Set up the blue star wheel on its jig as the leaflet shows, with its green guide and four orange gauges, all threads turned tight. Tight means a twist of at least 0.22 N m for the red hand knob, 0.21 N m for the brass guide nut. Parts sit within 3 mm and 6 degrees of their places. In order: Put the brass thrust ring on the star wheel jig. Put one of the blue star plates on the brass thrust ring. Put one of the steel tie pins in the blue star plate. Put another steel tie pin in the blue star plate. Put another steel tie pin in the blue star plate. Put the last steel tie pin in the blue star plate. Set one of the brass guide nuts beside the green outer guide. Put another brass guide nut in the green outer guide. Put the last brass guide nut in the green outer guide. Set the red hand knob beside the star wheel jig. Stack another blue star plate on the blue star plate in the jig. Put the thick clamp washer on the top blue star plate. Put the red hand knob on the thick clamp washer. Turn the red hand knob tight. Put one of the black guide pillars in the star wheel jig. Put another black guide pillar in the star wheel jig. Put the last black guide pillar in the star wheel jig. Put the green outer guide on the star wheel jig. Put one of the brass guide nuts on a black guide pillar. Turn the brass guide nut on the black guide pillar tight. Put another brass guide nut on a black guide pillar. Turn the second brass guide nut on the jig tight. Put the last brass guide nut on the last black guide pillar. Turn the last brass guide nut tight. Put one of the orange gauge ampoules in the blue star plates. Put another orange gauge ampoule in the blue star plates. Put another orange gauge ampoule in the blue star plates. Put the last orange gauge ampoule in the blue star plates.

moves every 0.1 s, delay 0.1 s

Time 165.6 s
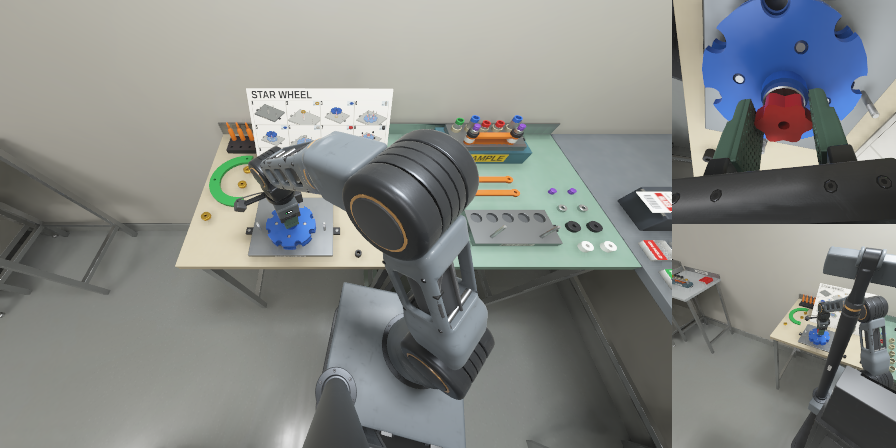C560 R470638331500600499474501597041e521543281 E512560

R500500500500561500500
R500500500500561500500
R500500500500561500500
R500500500500560500500
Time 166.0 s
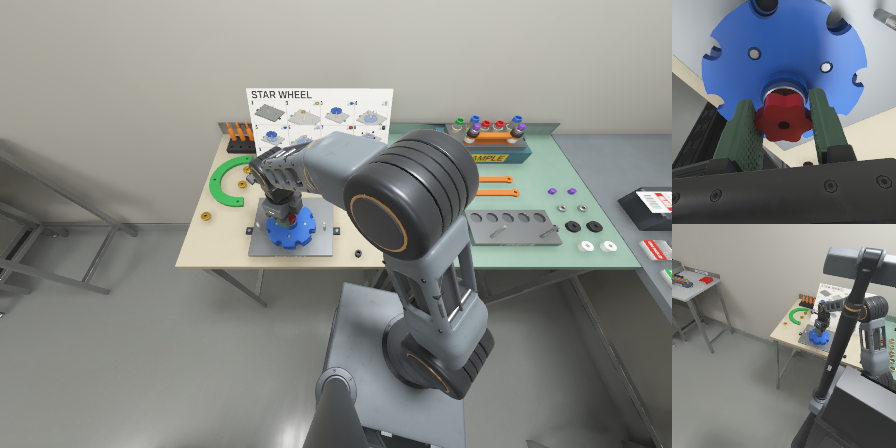C560 R470638331500600499559500581041e521543281 E512560

R500500500500560500500
R500500500500560500500
R500500500500560500500
R500500500500560500500
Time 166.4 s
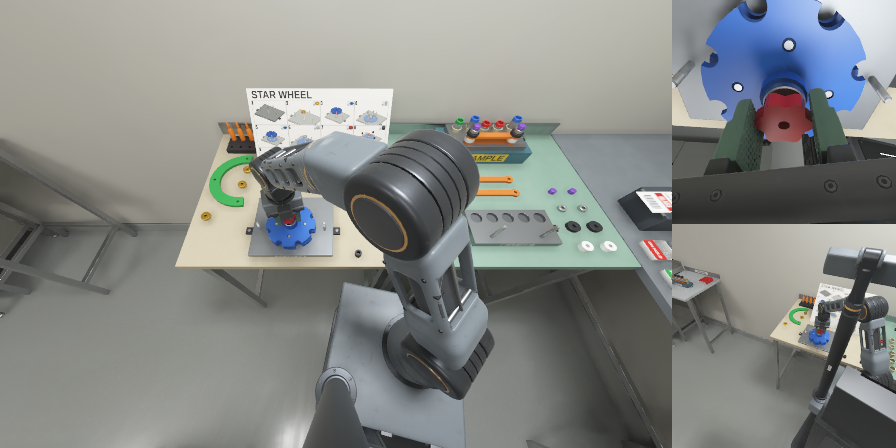C560 R470638331500600500600500506041e521543281 E512560

R500500500500560500500
R500500500500561500500
R500500500500561500500
R500500500500561500500
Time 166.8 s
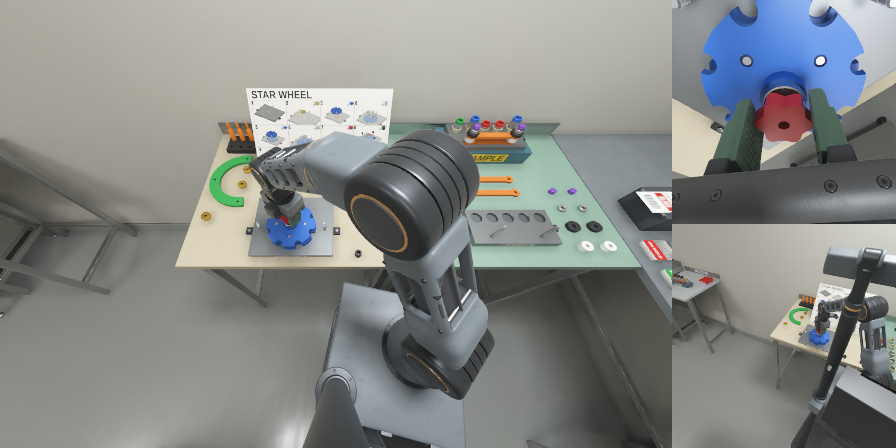C560 R470638331500600500568500427041e521543281 E512560

R500500500500561500500
R500500500500561500500
R500500500500560500500
R500500500500556500510
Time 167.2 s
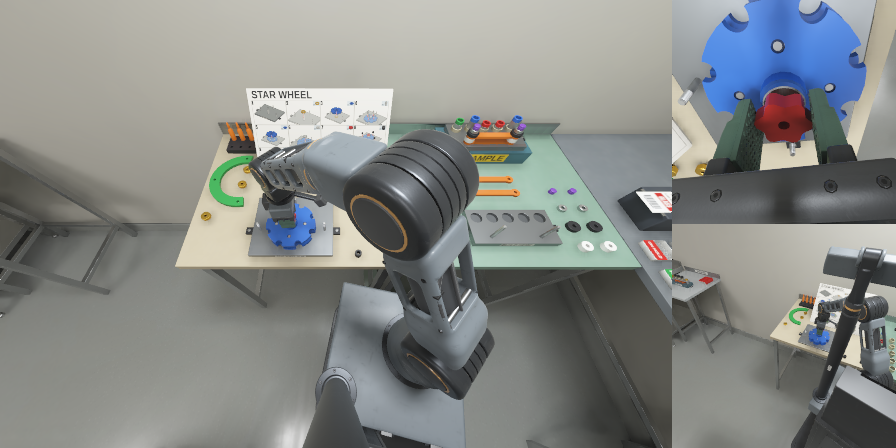C560 R470638331500600500496500400041e521543281 E512560

R500500500500536500509
hold
R500500500500502500500
hold
